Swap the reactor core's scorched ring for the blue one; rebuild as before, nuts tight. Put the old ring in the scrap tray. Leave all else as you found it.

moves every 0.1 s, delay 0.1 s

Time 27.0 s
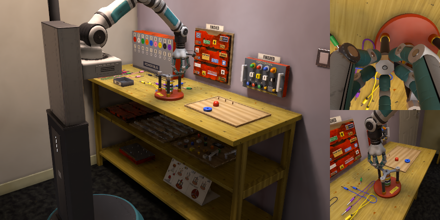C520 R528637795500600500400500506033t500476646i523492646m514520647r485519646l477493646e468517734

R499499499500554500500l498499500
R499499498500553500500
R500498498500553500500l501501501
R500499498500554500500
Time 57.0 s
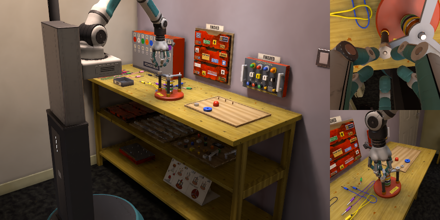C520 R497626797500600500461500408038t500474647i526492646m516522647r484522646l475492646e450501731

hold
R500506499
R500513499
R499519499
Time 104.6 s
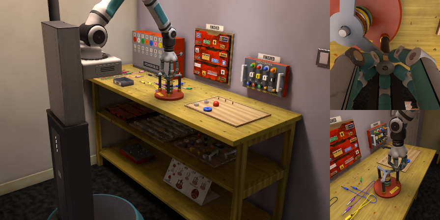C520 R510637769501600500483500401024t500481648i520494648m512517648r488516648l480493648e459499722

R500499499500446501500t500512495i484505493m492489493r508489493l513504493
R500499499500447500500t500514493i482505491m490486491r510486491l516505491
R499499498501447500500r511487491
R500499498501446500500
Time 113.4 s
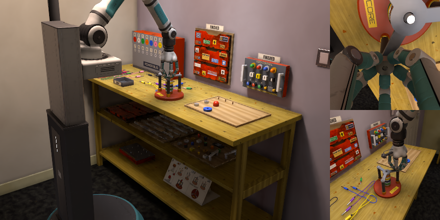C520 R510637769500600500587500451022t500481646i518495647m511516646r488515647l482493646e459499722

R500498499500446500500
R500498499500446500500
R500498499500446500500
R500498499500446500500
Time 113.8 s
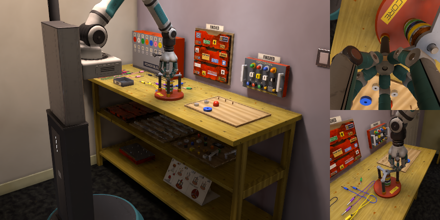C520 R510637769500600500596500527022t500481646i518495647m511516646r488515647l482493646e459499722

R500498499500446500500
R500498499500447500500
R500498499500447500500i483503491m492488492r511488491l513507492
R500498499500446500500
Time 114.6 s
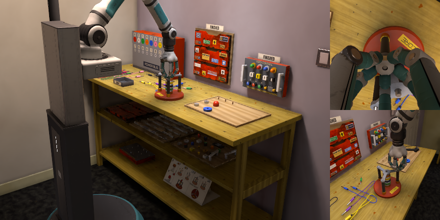C520 R510637769500600500472500596022t500481646i518494647m512516646r489515647l482494646e459499722

R499498499500446500500
R499498499500446500500
R499498499501447500500
R499498499501447500500
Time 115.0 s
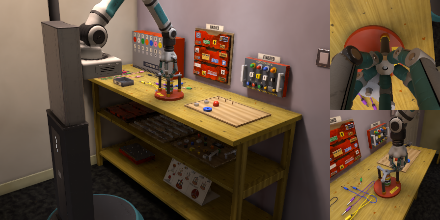C520 R510637769500600499412500547022t500481646i518494647m512516646r489515647l482494646e459499722

R500498499500446500500
R500498499500450500500
R499498499500459500500
R499498499500472500500
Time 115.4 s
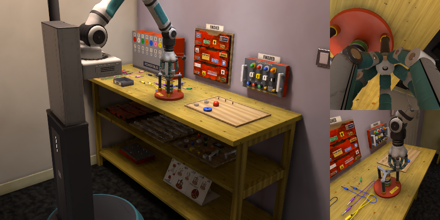C520 R510637769500600500404500473022t500481646i518494647m512516646r489515646l482494646e459499722

R499498499500486500500
hold
hold
Rt500508496i486503493m492491494r507490493l510505494
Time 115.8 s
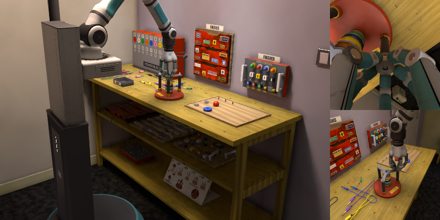C520 R510637769500600499414500449022t500481646i518494647m512516646r489515646l482494646e459499722

Rt500503499i495501498m497496498r503496498l504502498
Rt500499500i501500500m501500500r500501500l499500500
R499498498501503500500
R500498498501514500500m500500499r499500500l499500500
R500498498500526500500t500499499i500500499m500501499r499500499
R500499499500539500500t500498499i502499499m501502499r498502499l498499499
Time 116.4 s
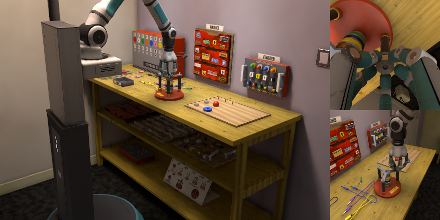C520 R510636769500600500410500456026t500479647i520494648m514517647r489517647l480493646e459499721

R499499499500549500500t500494500i507498499m503505500r496505499l495498500
R499499498500553500500t500494500i508498499m502504500r495506500
R500499498500553500500t500497501i505499500r497503501
R500499498500553500500i501499500
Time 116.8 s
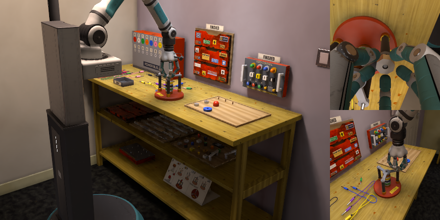C520 R510636769500600500402500521036t500474646i525492646m516521646r485521646l477492646e459499722

R500499499500554500500i499500500l499500500
R500499499501554500500
R499500499501554500500
R499499498500554500500
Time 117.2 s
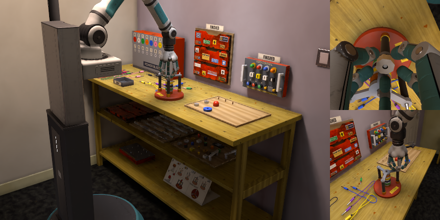C520 R510636769500600500446500584038t500473647i526492646m516521646r484522647l475492646e459499722

R500499498500554500500
R500499499500553500500
R500499499500553500500
R500499499500554500500
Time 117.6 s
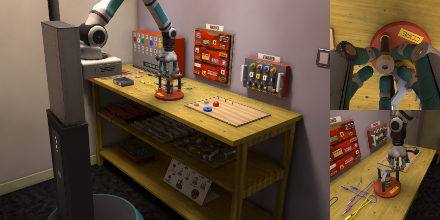C520 R510636769500600500521500598038t500474647i526492646m516521646r484522647l475492646e459499722

R499499498501554500500
R499499498501554500500
R500499498500554500500
R500499499500553500500
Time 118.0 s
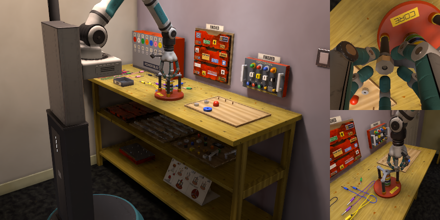C520 R510636769500600500585500553038t500474647i526492646m516521646r484522647l475492646e459499721

R500499499500553500500
R499499498500554500500
R499499498500554500500
R500499499501554500500
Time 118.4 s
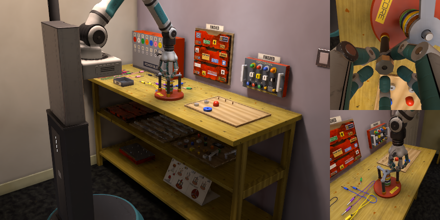C520 R510636769500600500597500478038t500474647i526492646m516521646r484522647l475492646e459499722

R500499499501553500500
R500499498500553500500
R500499498500554500500
R500499499500554500500
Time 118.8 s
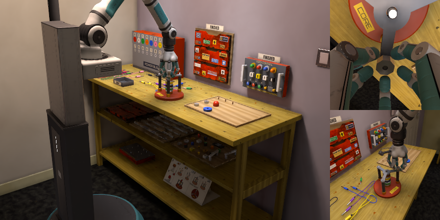C520 R510636769500600500553500415038t500474647i526492646m516521646r484522647l475492646e459499721

R499499499500554500500
R499499499500553500500
R499499498500547500500
R500499498500538500500
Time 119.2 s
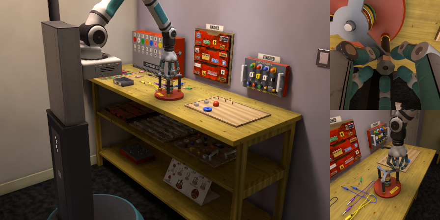C520 R510636769500600500477500403038t500474647i526492646m516521646r484522647l475492646e459499722

R500499498500524499500
R500499499500510499500
R499499499500502500500
hold
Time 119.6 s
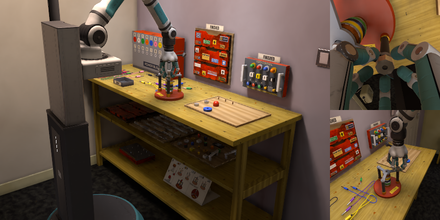C520 R510636769500600500442500418038t500474647i526492646m516521646r484522647l475492646e459499721

Rt500501500r501499500
Rt500505500i496501501m498498501r503496500l503501501
Rt500505500i496501501m497497501r504495500l504501501
R500499499500499500500t500505500i495502500m497497500r504495500l505502500
Rt500505499i494502499m496495499r504495499l506502499
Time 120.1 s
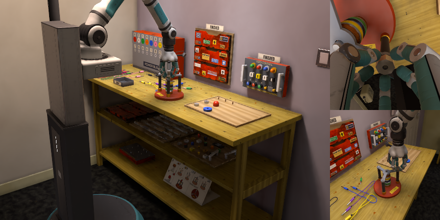C520 R510636769500600500442500418032t500477647i524492647m515520647r486519647l477492647e459499722

R500500498500492500500t500506499i494502499r504495499l506502499
R500500498500481500500t500501500i495502500m497496500r501499499l505502500
R500500498500467500500t500502499i498501499m500499499r502497498l501501499
R499500498500455500500t500508496i490503495m495492495r508490494l510503495
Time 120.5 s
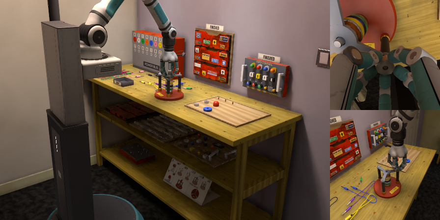C520 R510636769500600500454500411025t500480647i519494647m512517647r488517648l481494647e459499722

R499500498500448500500t500514493i482505489m490485490r513483489l518506489
R500499498500446500500t500517490i478507486m487481487r515480485l522507486
R500499498500446500500m488482488
R500499499500446500500l520507487
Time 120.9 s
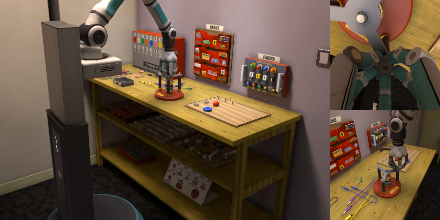C520 R510637769500600500523500403022t500481647i518494646m511516646r489516647l483494646e459499722

R500499499500446500500t500516491
R500499499500446500500r513480486
R500499499500446500500
R500499499500446501500
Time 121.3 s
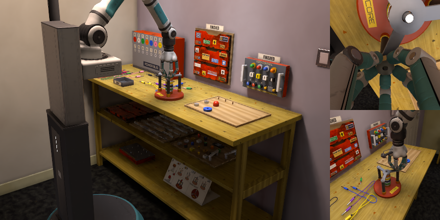C520 R510637769500600500586500448022t500481646i518494646m511516646r489516647l483494646e459499722

R500499499500446501500
R500499499500446500500
R500499499501446500500
R500499499500446500500
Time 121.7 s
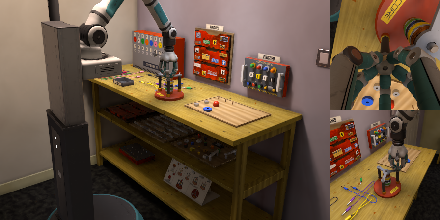C520 R510637769500600500597500525022t500481646i517494646m510516646r489516647l483494646e459499722

R500499499500446500500
R500499499500446500500
R500499499500446500500
R499499499500446500500
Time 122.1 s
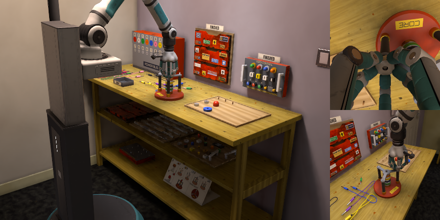C520 R510637769500600500550500587022t500481646i517494646m511516646r489516647l483494646e459499722

R499499499500446500500i480507487m490482488l520508487
R500499499500446500500
R500499499500446500500
R499499499500446500500
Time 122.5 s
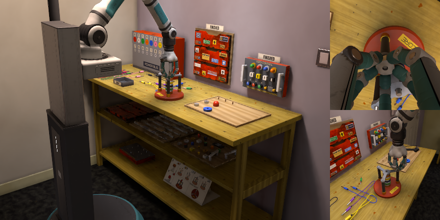C520 R510637769500600499473501596022t500481646i517494646m511515646r489516647l483495646e459499722

R499499499500446500500
R499499498500446500500
R499499498500446500500i480509487r512479487l521506487
R500499498500447500500
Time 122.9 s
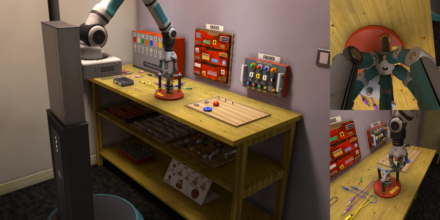C520 R510637769500600499412501548022t500481646i517493646m512515646r489516647l483495646e459499722

R500499499500454501500
R500499499500465501500
R500498498501479500500
R499497498
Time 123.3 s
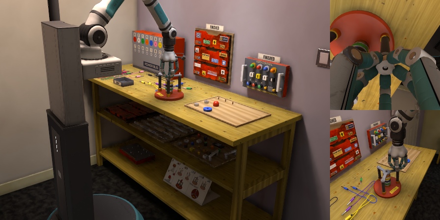C520 R510637769500600499401500484022t500481646i517494646m511515646r489516647l483495646e459499722

R499496498t500513493i484507490m491487492r509482489l517505490
R500497499500500500500t500511494i486507492m492489493r508484491l515504491
R500498499t500512494
Rm493488493
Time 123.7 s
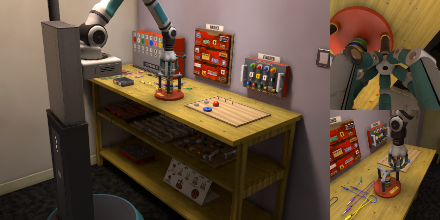C520 R510636769500600500403500477023t500481646i518494646m511516646r488516647l483494646e459499721

hold
hold
R500493498
R500487498500501500500t500511494i486505492m494488493r509485491l514505492
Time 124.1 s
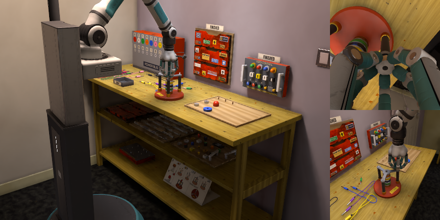C520 R510636769500600500403500477023t500481646i518495646m511516646r488516647l483494646e459499721

R503485495500504500500
R509486490500509500500i487505493m495489494r508486491l513505492
R519490480500516500500i488505493
R529492470500521500500t500511495
